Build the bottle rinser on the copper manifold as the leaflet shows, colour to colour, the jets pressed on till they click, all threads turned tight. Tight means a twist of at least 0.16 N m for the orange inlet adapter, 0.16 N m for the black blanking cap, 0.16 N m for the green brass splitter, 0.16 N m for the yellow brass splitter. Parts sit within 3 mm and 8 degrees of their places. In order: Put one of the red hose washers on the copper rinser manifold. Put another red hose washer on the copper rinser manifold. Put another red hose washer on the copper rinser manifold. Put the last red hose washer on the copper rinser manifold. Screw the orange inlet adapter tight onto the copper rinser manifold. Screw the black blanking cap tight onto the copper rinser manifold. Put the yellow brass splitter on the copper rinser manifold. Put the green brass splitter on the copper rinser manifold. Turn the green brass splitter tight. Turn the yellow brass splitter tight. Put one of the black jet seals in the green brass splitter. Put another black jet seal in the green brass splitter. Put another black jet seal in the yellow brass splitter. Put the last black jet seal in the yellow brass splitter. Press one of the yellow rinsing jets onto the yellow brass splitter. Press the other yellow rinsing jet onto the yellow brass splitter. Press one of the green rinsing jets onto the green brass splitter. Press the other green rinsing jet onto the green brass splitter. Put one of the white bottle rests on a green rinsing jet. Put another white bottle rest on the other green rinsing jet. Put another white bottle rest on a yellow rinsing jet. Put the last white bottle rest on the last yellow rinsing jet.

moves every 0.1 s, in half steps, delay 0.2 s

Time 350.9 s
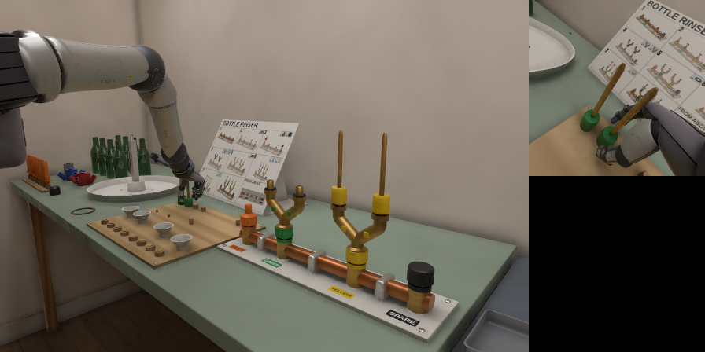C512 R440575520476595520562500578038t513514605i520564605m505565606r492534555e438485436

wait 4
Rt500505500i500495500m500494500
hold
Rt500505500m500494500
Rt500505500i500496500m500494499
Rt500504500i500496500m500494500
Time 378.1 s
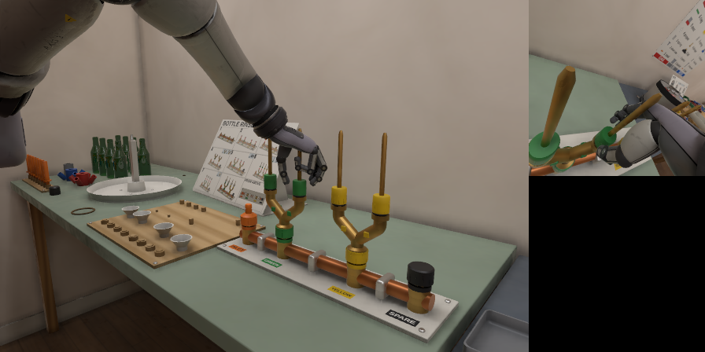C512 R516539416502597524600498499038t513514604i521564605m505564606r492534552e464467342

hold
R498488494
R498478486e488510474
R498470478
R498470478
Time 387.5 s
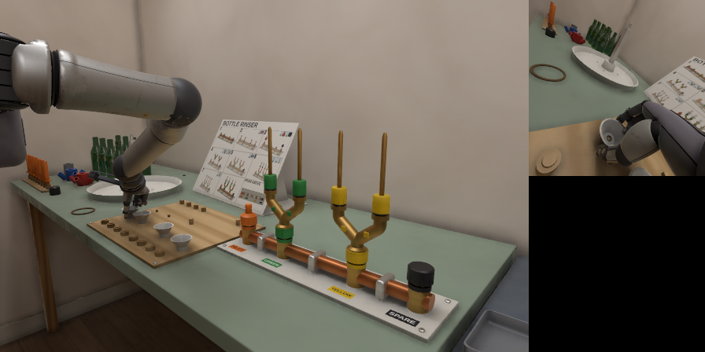C512 R403578496470594518516487598022t513515605i513562606m505537563r492534555e459502419

Rt500506499i500494498m500500498r500500499
Rt501510498i501490497m500500497r500500497
Rt501512498i501490498
Rm500500497
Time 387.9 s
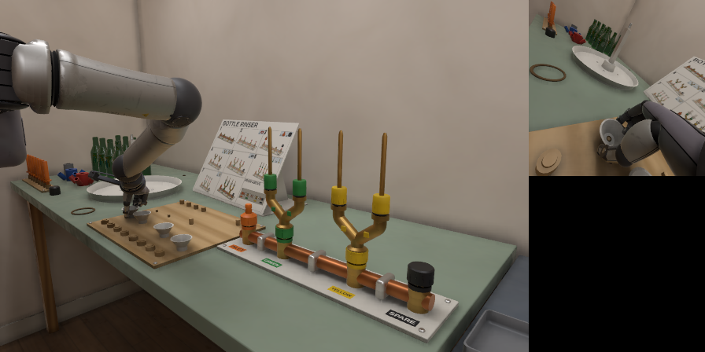C512 R403578496470594518516487598019t513516604i513559605m505537562r492534555e459502419

Rm500500497r500500498
Rt500510498r500500498
Ri501491498m500500497r500500498
hold
Rm500500497r500500498
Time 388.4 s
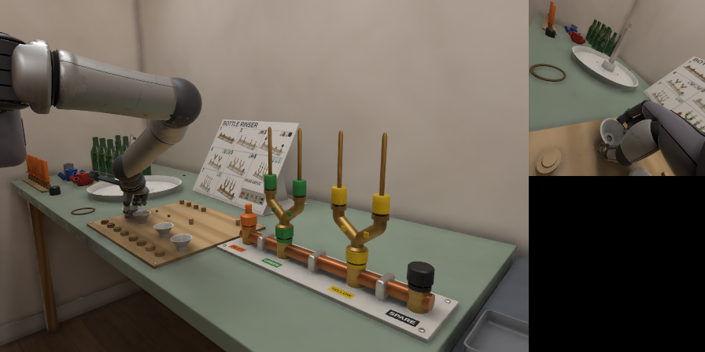C512 R403578496469594518516487598017t513518604i513558605m505537558r492534551e459502419

R500494500
R500482500
R498466500m500501498r500501498e504466502
R498452500e506456500
R504438496500504500500e510446494
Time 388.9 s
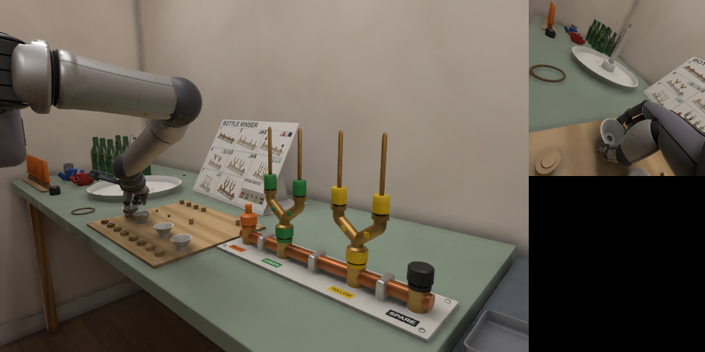C512 R403577496469594518516487598017t513518604i513558604m505537554r492534549e459501419

R516428488500508500500
R536420475500514500500r499501500
R557420461500520500500
R575422449500526500500e539434429
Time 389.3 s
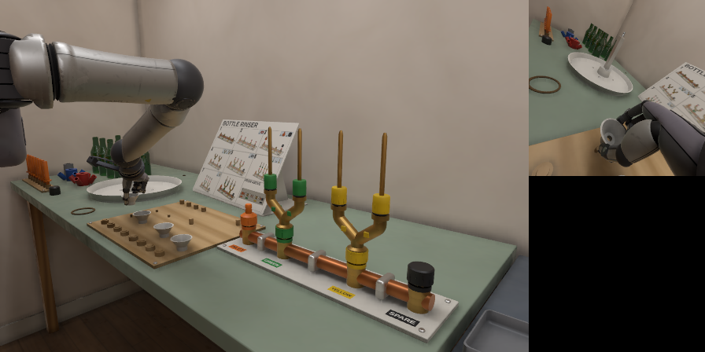C512 R404567495470594518518487597017t513518604i513558604m505538553r492535547e461493418

R583428443500530500500
R589432441500534500500
R591436439498536500500
R593440437498538498500
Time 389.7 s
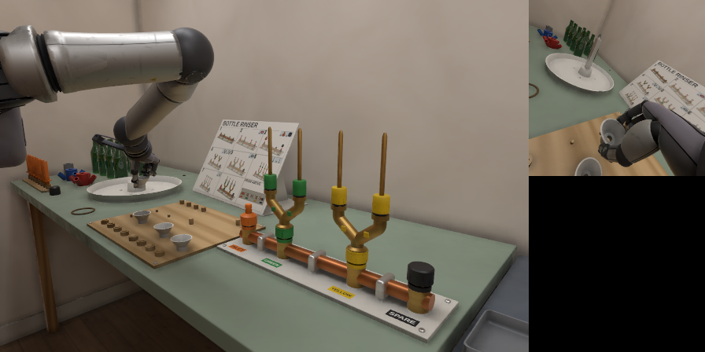C512 R417553487473593523532486594017t513518604i513558604m505538553r491536547e468481406

R593442437498540498500
R593444437500542498500
R593446437500542500500
R595446437500542500500
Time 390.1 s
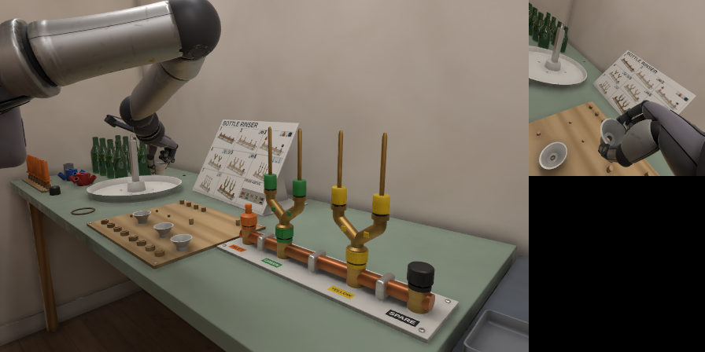C512 R433542476479594528553486584017t513518604i513558604m505538553r491536547e472474389

R595448437498544498500
R593448439498544498500
R593448439498544498500
R595448439498542500500
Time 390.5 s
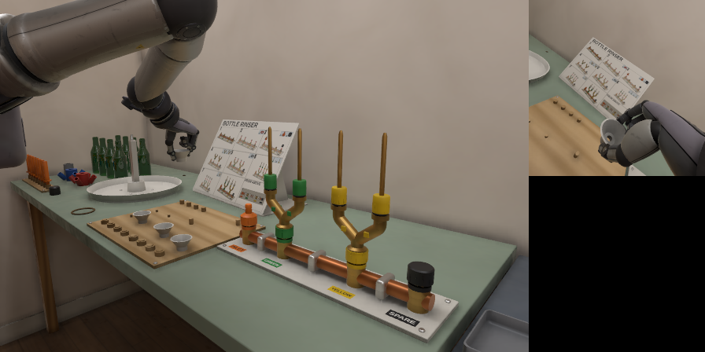C512 R451532465487593533573486567017t513518604i513558604m505538553r491536547e473470371

R595448437498542500500
R595448437498540500500
R595448439498538498500
R595448439500536498500
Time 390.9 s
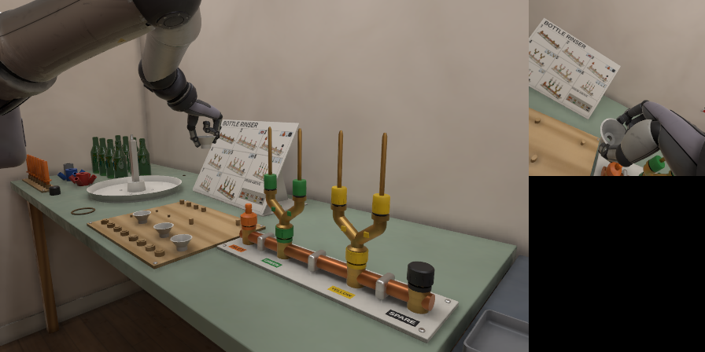C512 R468523454496594535588486546017t513518604i513558604m505538553r491536547e470470356

R595450439500534498500
R595454439500530500500
R593458441498526500500
R579470449498522500500
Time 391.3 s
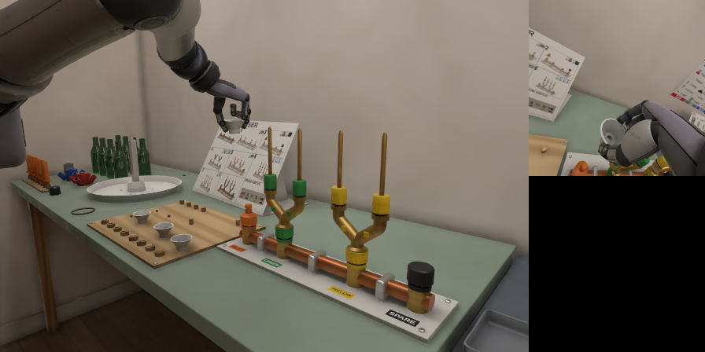C512 R486514442505594535596486525017t513518604i513558604m505538553r491536547e467473345

R559486461498516498500
R536498477
hold
hold
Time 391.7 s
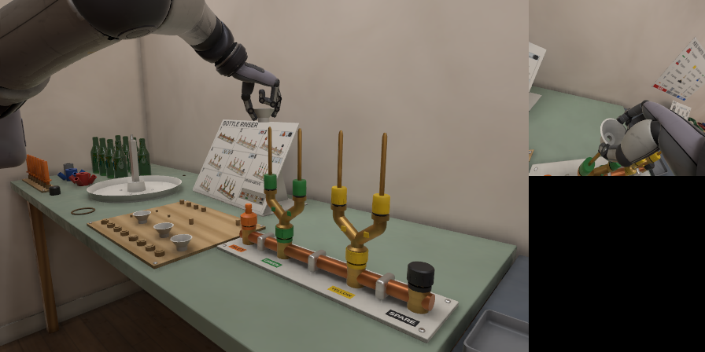C512 R501508433509594533598487511017t513518604i513558604m505538553r491536547e465476340

hold
hold
hold
Rt502510499
R496498502
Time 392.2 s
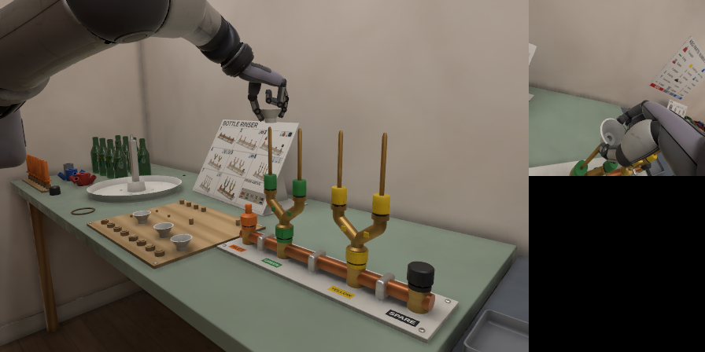C512 R503509431510594533599486510017t513518604i513558604m505538553r491536547e465477339

hold
hold
hold
R496502502
R496506504
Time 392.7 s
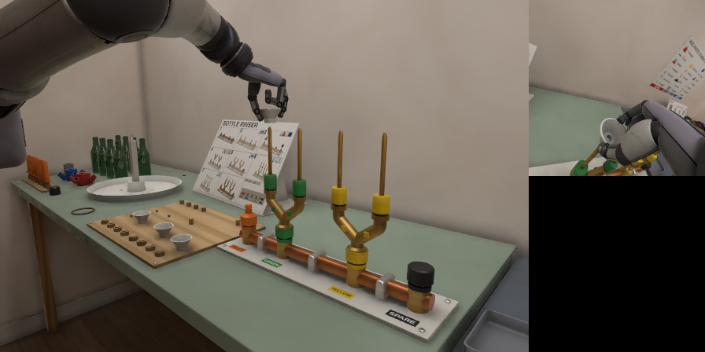C512 R503508431510594533599486510017t514518604i513558604m505538553r491536547e465477339

R496516504498500498500
R498522502
R498528500t500510498i501492499
R498532500
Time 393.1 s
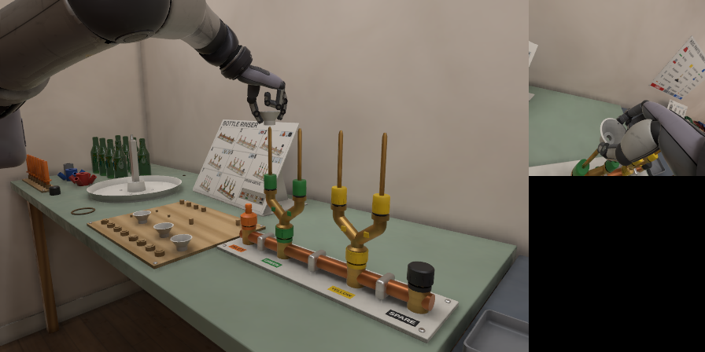C512 R503510432511594532598485510017t514518604i513558604m505538553r491536547e465477340

R498544502
R498560502
R498572502
R498574500
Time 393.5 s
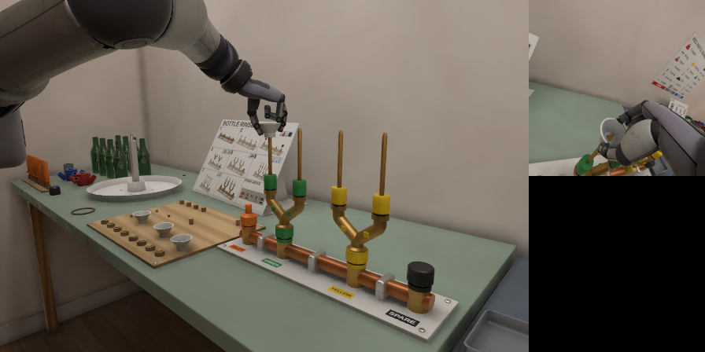C512 R503517432511594532598485510017t513518604i513559605m505538553r491536547e466478340

R498568500
R498560500
R498544502
R498530502
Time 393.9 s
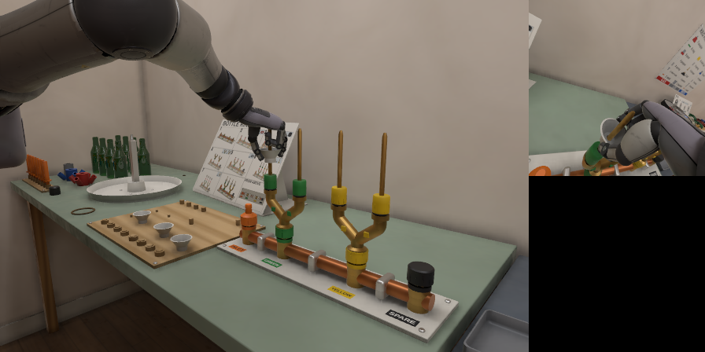C512 R503530432511594532598485510017t513518604i513559605m505538553r491536547e466481340

R498514502
hold
hold
hold
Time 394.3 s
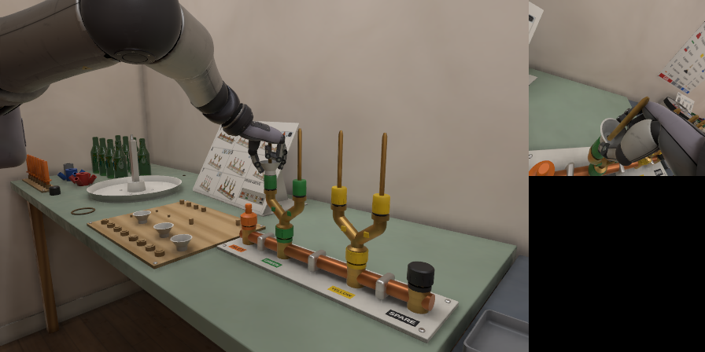C512 R503536432511594532598485510017t513518604i513559605m505538553r491536547e467481342

Rt500505499i500495499
Rt500499500i500499500
Rt500499500i500502500
Rt500498500i500503500
Rt500497500i500504500
Rt500492500i500508500m500499502r500499502
Rt500488500i500513500m500499506r500499504
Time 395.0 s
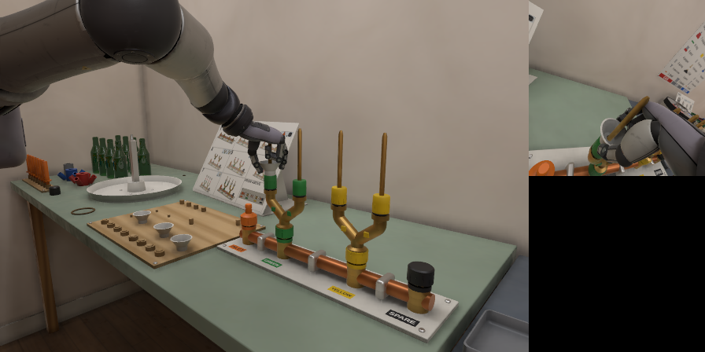C512 R503536432511594532598485510021t513516604i513562605m505538553r491536547e467481341

Ri500510500m500498506r500499504
Rt500494500m500499506r501499505
Rm500500504r501499504
Rm500501503r500499503
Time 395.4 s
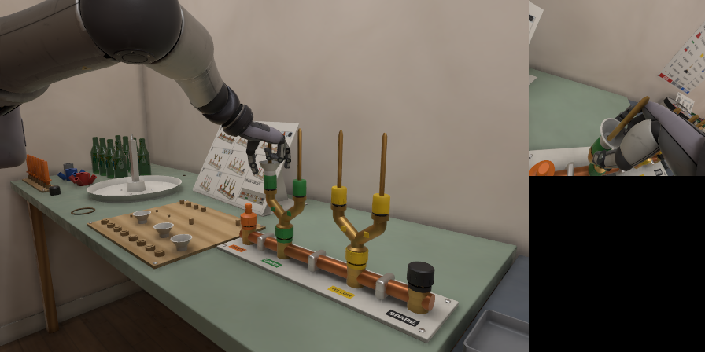C512 R503536432511594532598485510037t513505604i513574605m505536558r491535551e467481341

Rr500500502
hold
Rr500500501
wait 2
R498486500
R498470500
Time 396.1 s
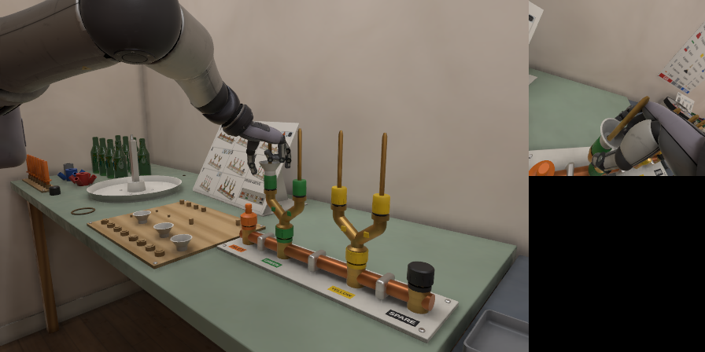C512 R503536432511594532598485510039t513504604i513574605m505537562r492534555e467481341

R500456494
R500448484
R503442466
R505438450
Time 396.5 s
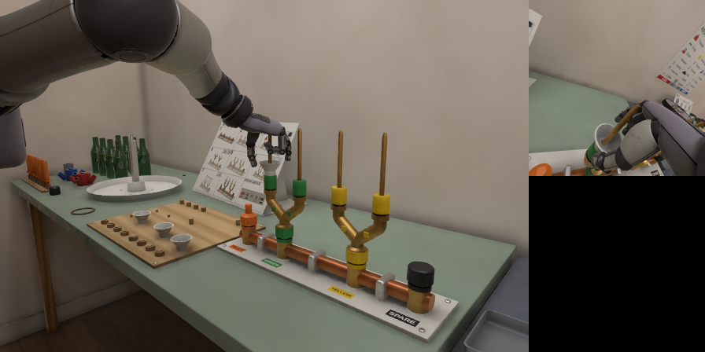C512 R503530431511594532598485510039t513504604i513574605m505537562r492534556e467481340

R497426446500494500500
R483416456500488500500
R454420493500482500500
R429436537500478502500
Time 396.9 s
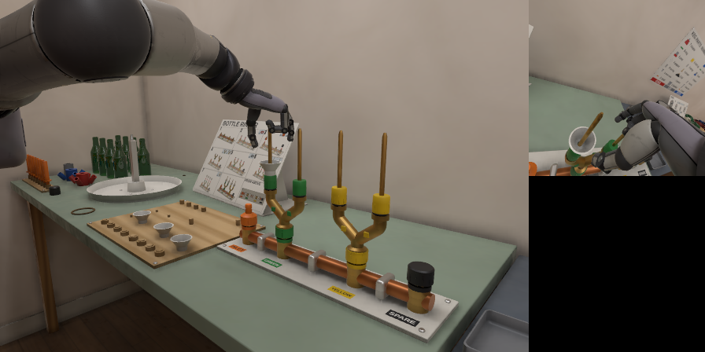C512 R503518422511594533598485511039t513504604i513574605m505537562r492534556e462487332

R413462571500474502500
R405486585500472500500
R403506586500468500500e523444550
R403520586500466502500e525450558
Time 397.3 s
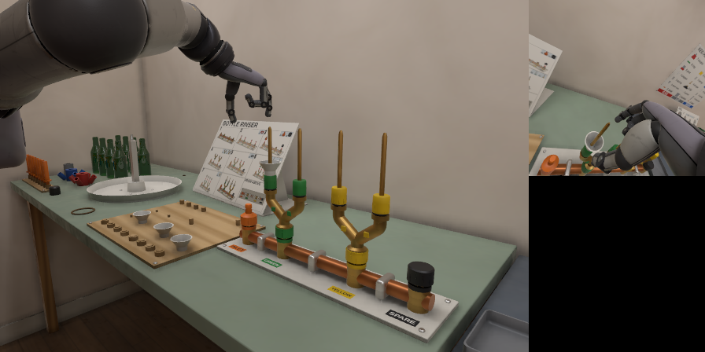C512 R491508429506594534596485525039t513504604i513574605m505537562r492534556e462485332

R405528587502464502500
R405536585502464502500
R407544581502462502500
R407550579500462500500
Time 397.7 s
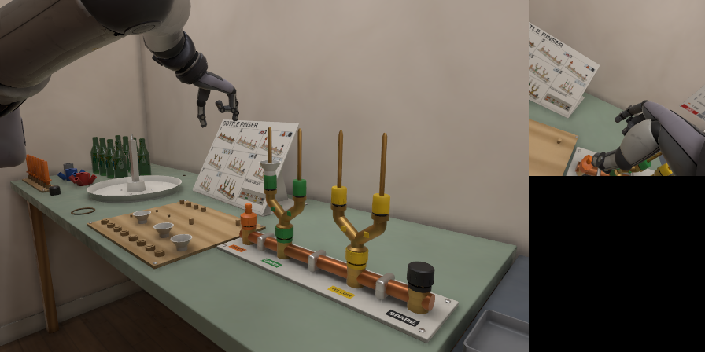C512 R474512444498594534588486544039t513504604i513574605m505537562r492534556e466474342

R407556575500462500500
R407560573502462502500
R409566569502462502500
R409570565502462502500
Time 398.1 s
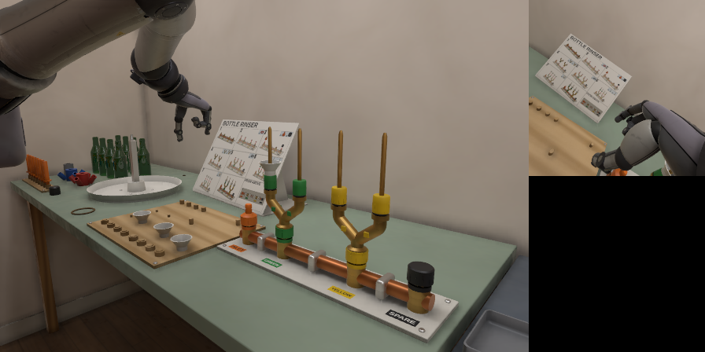C512 R457521458490594533576486564039t513504604i513574605m505537562r492534556e470467357

R411574563500462500500
R413578561500464500500
R415582557502464502500
R415586553502466502500
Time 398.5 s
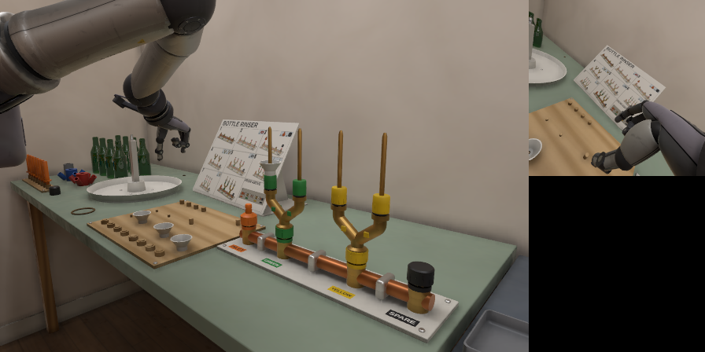C512 R441534469482594529559487580039t513504604i513574605m505537562r492534556e472468376

R419592547502470502500
R423596543500472500500
R431600537500476500500
R442598531502478500500
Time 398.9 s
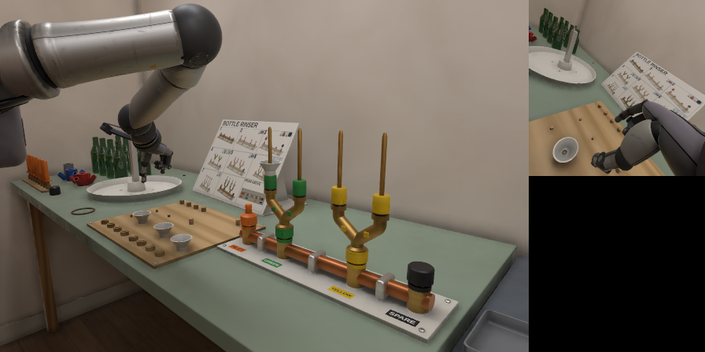C512 R425550478475594525542487590039t513504604i513574605m505537562r492534556e472477394

R460582519502484500500
R476562510
R490536504500496500500
hold
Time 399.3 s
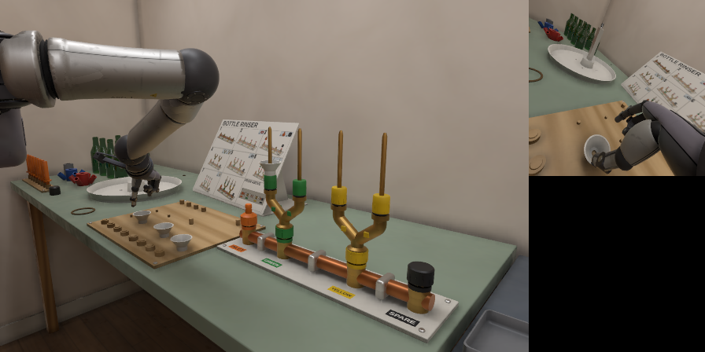C512 R416566483472593522530487594039t513504604i513574605m505537562r492534556e469491405

hold
hold
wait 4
R500498498
hold
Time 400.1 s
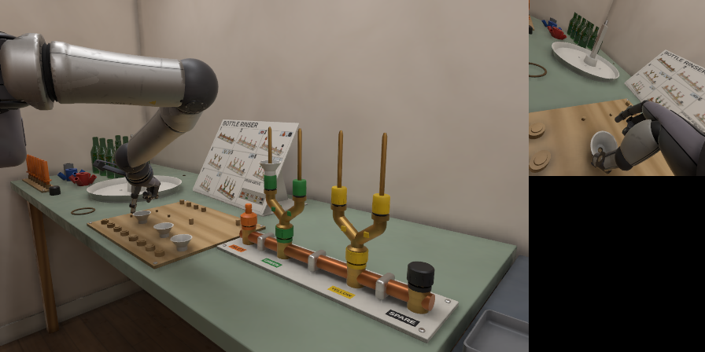C512 R415569484472593522529487595039t513504604i513574605m505537562r492534556e468495406

hold
R498500500
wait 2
R496506500e502516494
R496514498e504538484
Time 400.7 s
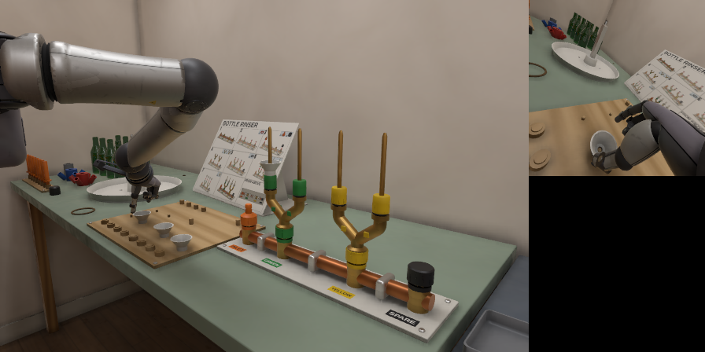C512 R415569483472593522529487595039t513504604i513574605m505537562r491534556e468495406

R496528498e505576468
R498538500e499602456
R500538500e493604454
R500530500e489584460
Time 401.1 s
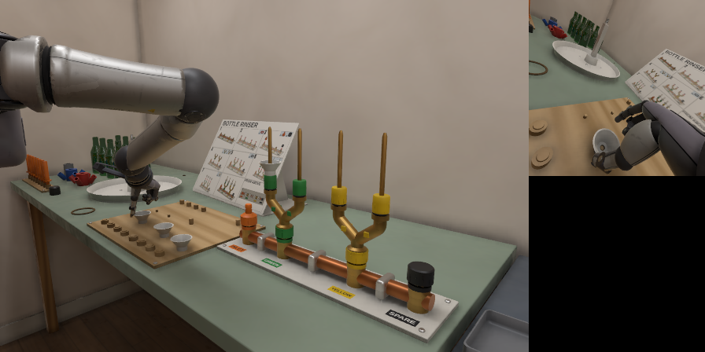C512 R415572483472593521529487595039t513504604i513574605m505537562r492534556e469501404

R500518500e492550474
R498508500
hold
hold
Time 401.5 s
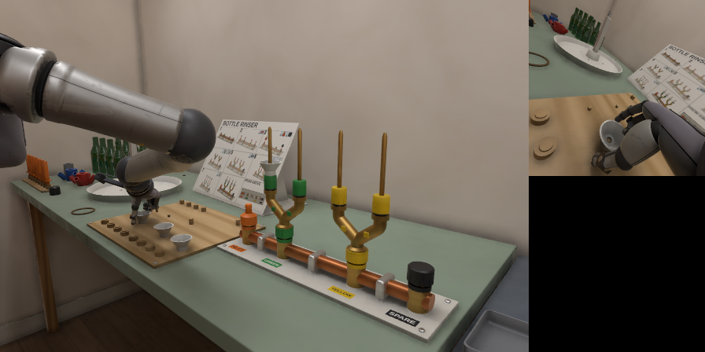C512 R415578483472593521529487595039t513504604i513574605m505537562r492534556e467517397

hold
Rt500505500i500494500
hold
Rt500505500i500494500
Rt500504500i500495500
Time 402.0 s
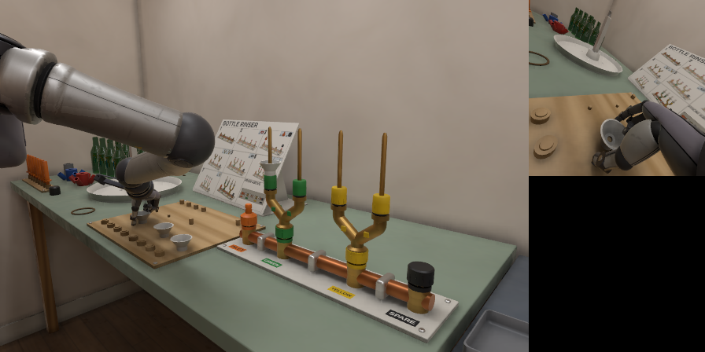C512 R415578483472593522529487595036t513506604i513571605m505537562r491534556e467518396

Rt500504500i500495500
Rt500504500i500495500
Rt500504500i500495500
Rt500504500i500495500
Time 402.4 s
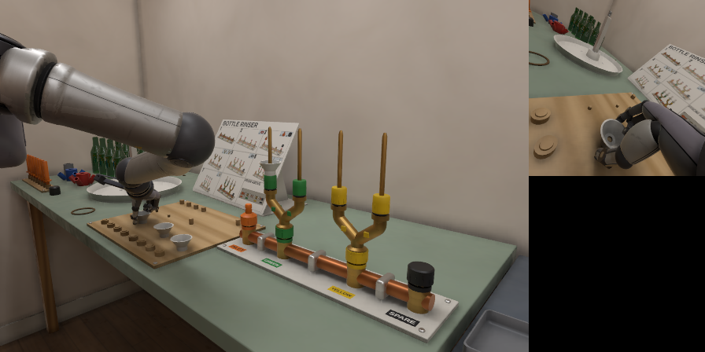C512 R415578483472593522529487595027t513511604i513565605m505537562r492534556e467518396

Rt500504500i500496500
Rt500504500i500495500
Rt500503500i500497500
Rt500507499i501493498m500500498r500500498
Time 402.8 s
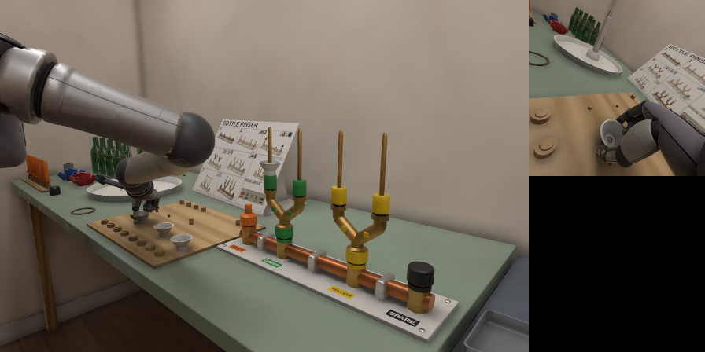C512 R415578483472593522529487595022t513514604i513561605m505537562r492534556e467518396

Rt500511498i501489497m500500497
Rr500500497
Rt501510498i501490498m500500497
Rr500500498
Rm500500497r500500498
